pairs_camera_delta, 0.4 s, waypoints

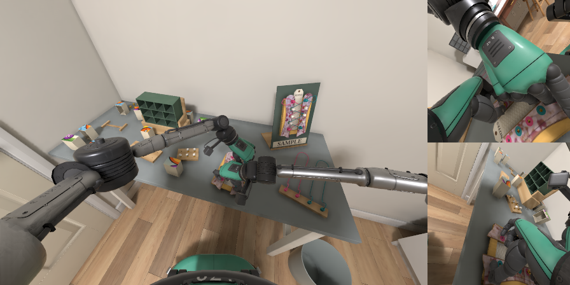R 51 166 569, 0 66 75, -80 -45 40, 40, tips 15 7 109, 15 81 112, 7 43 75, -10 40 66, -21 39 59. L 127 93 608, 17 58 80, -83 -36 44, 1, tips 15 -35 124, 16 -57 125, 7 -45 63, -10 -43 56, -22 -42 51. Base. Head 0 41. Camera 538, 0 -69 -72

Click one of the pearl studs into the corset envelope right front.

R: position x=+3 y=+8 z=+6 rotation rx=-0.1 ry=+0.2 rz=-0.1 grip=+5 thumb thumb_x=+1 thumb_y=-5 thumb_z=+2 index index_x=+0 index_y=+1 index_z=+1 middle middle_x=+0 middle_y=+0 middle_z=+0 ring ring_x=+0 ring_y=+0 ring_z=+0 little little_x=+0 little_y=+0 little_z=+0 | L: position x=+1 y=-5 z=-3 rotation rx=-0.5 ry=-0.2 rz=+0.1 grip=-1 thumb thumb_x=+2 thumb_y=-10 thumb_z=-3 index index_x=+1 index_y=+12 index_z=-4 middle middle_x=+0 middle_y=+0 middle_z=+0 ring ring_x=+0 ring_y=+0 ring_z=+0 little little_x=+1 little_y=+1 little_z=+0 | base forward=+0 left=+0 turn_left=+0.0
